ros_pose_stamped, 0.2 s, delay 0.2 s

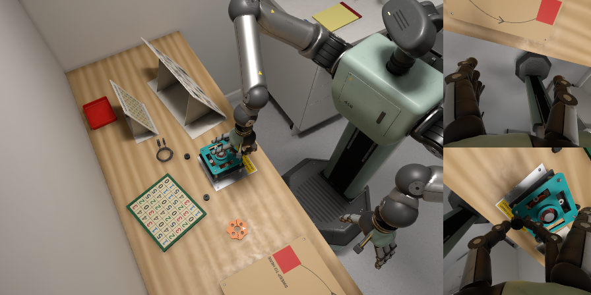R 488 -208 163, 3 -4 -100, 72 -69 5, 21, tips 0 -20 146, 23 101 131, 0 19 148, -23 104 128. L 440 282 276, 0 0 -100, 0 -100 0, 126, tips 0 76 145, 23 -74 147, 0 -74 147, -23 -74 147. Base. Camera 887 263 1222, -29 -43 -86, -80 60 -4
right_pose: {position: {x: 0.4885, y: -0.2079, z: 0.1626}, orientation: {x: 0.919, y: 0.393, z: 0.007, w: 0.025}}
right_gripper: {position: 0.0207}
right_thumb: {thumb_x: 0.0000, thumb_y: -0.0198, thumb_z: 0.1457}
right_index: {index_x: 0.0230, index_y: 0.1007, index_z: 0.1309}
right_middle: {middle_x: 0.0000, middle_y: 0.0186, middle_z: 0.1481}
right_ring: {ring_x: -0.0230, ring_y: 0.1039, ring_z: 0.1277}
left_pose: {position: {x: 0.4398, y: 0.2820, z: 0.2759}, orientation: {x: 1.000, y: 0.000, z: 0.000, w: 0.002}}
left_gripper: {position: 0.1261}
left_thumb: {thumb_x: 0.0000, thumb_y: 0.0757, thumb_z: 0.1449}
left_index: {index_x: 0.0230, index_y: -0.0741, index_z: 0.1465}
left_middle: {middle_x: 0.0000, middle_y: -0.0741, middle_z: 0.1465}
left_ring: {ring_x: -0.0230, ring_y: -0.0741, ring_z: 0.1465}
base: {forward: 0.0000, left: 0.0000, turn_left: 0.000}

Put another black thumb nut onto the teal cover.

right_pose: {position: {x: 0.4887, y: -0.2082, z: 0.1558}, orientation: {x: 0.919, y: 0.394, z: 0.009, w: 0.027}}
right_gripper: {position: 0.0058}
right_thumb: {thumb_x: 0.0000, thumb_y: -0.0167, thumb_z: 0.1450}
right_index: {index_x: 0.0230, index_y: 0.1031, index_z: 0.1286}
right_middle: {middle_x: 0.0000, middle_y: 0.0134, middle_z: 0.1468}
right_ring: {ring_x: -0.0230, ring_y: 0.1036, ring_z: 0.1280}
left_pose: {position: {x: 0.4394, y: 0.2822, z: 0.2764}, orientation: {x: 1.000, y: 0.000, z: 0.000, w: 0.002}}
base: {forward: 0.0001, left: 0.0000, turn_left: 0.000}
